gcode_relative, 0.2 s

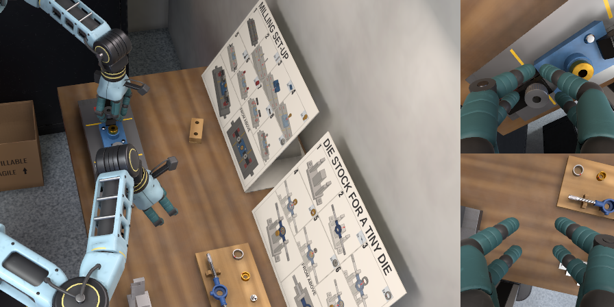R 463 -139 1036, 42 10 -90, 24 -97 1, 38, tips 19 -27 131, 19 27 131, -19 27 131, -19 -27 131. L 433 237 944, 0 0 -100, -58 -82 0, 4, tips 19 10 131, 19 -10 131, -19 -30 132, -19 30 132. Base. Camera 224 -1083 2387, 24 60 -76, 96 -28 8

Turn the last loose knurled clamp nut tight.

T1 G91 G1 X0.0 Y0.0 Z0.0 A0.0 B0.0 C0.0 S38.1
T2 G91 G1 X0.0 Y0.0 Z-0.6 A0.0 B0.0 C0.0 S3.8
T2 M100 (middle) 0.0 1.2 0.2
